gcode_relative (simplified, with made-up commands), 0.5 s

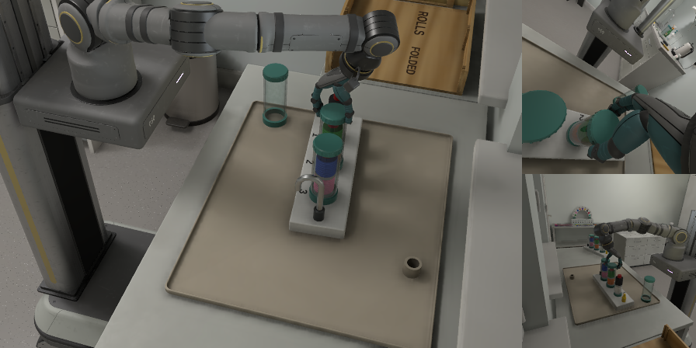R 544 27 174, 18 -8 -98, -89 41 -20, 54, tips 12 6 105, 20 72 105, 6 72 105. Base. Camera 680 -951 969, -20 68 -70, 96 28 0

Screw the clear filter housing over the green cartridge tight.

G91 G1 X0.2 Y0.1 Z-0.1 A0.2 B0.4 C-3.5 S35.4
M100 (thumb) 0.9 15.9 -1.5
M100 (index) -1.0 -7.4 -0.6
M100 (middle) -0.1 -8.6 -1.0
